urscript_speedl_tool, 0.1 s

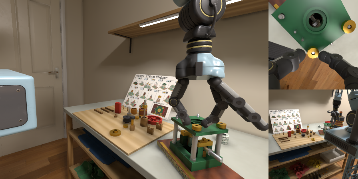R 179 126 345, 8 100 -3, 91 -8 -42, 25, tips 0 -28 176, 30 121 160, 0 20 176, -30 125 157. Camera 1096, 1 15 99, 100 -5 0

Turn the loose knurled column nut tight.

speedl(in_tool([0.002, -0.001, -0.014, 0.00, 0.10, -1.19]), a=5)
rq_move(180)
set_thumb([0.000, 0.000, 0.000])
set_index([0.000, 0.000, 0.000])
set_middle([0.000, -0.038, -0.004])
set_ring([0.000, 0.000, 0.000])
